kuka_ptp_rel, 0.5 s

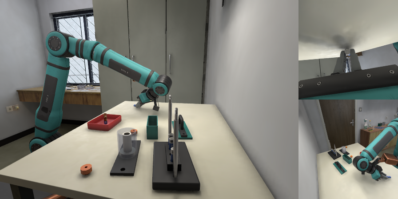R joints -14 14 103 30 108 -146, 575 236 861, -75 31 -59, -38 -92 0, 13. Camera 961 -565 1090, -36 91 -22, 93 36 -2

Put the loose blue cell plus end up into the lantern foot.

PTP_REL {A1 2.57, A2 -7.01, A3 -0.49, A4 -11.92, A5 -18.03, A6 8.92}
GRIP(7.6)
